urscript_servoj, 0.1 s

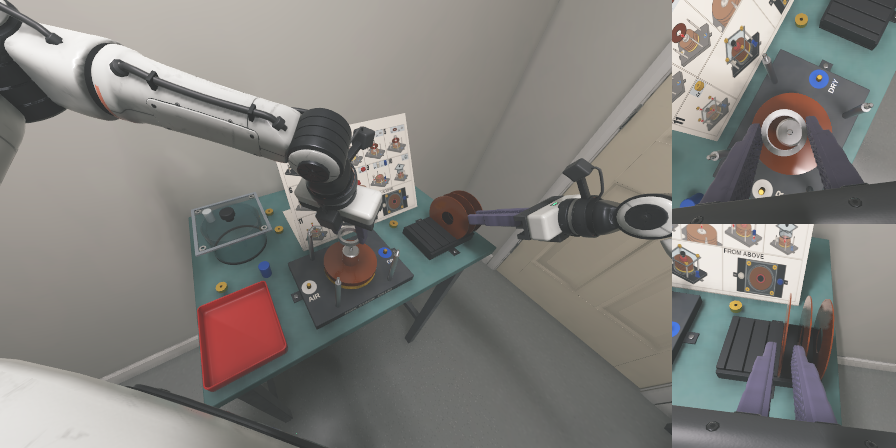R joints 56 55 -55 93 84 -49 -16, 626 -217 990, 56 52 -64, 68 -74 0, 18. L joints 115 30 -111 117 82 -66 76, 473 74 1017, 39 -8 -92, -22 -98 -1, 50. Torso joints 396. Base. Head 15 45. Camera 149 20 1368, 69 18 -71, 25 -97 0
servoj([0.9839, 0.9646, -0.9522, 1.6215, 1.4696, -0.8514, -0.2781]) # right
rq_move(219) # right
servoj([2.0122, 0.5183, -1.9398, 2.0383, 1.4387, -1.1600, 1.3300]) # left
rq_move(155) # left
set_torso([0.396])
set_base([0.000, 0.000, 0.0000])
set_head([0.2545, 0.7833])

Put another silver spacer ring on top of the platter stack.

servoj([0.9803, 0.9647, -0.9532, 1.6245, 1.4605, -0.8434, -0.2686]) # right
servoj([1.9590, 0.4995, -1.9658, 2.0421, 1.3627, -1.1315, 1.3781]) # left
rq_move(173) # left
set_base([0.000, 0.000, -0.0002])
